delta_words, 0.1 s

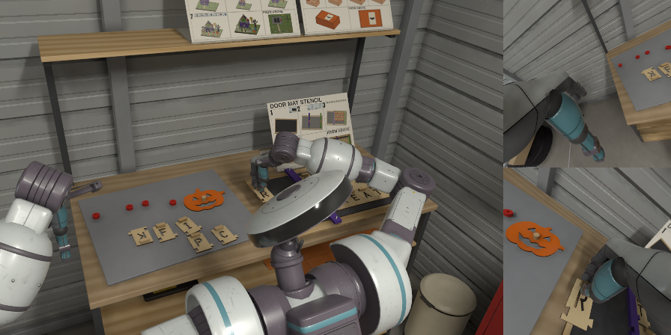R 83 929 1372, 1 100 0, -45 1 90, 6, tips 21 45 153, 29 71 154, 6 71 155. L -430 718 795, -1 100 0, 66 0 -75, 119, tips 21 14 152, 30 -130 154, 6 -130 154. Base. Camera 1021, 3 53 85, 100 -6 0

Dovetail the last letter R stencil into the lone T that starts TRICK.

R right 40 away 35 tipaway 1 close 6t503524490i500484494m500491495 L right 0 tipaway 0 B500500500
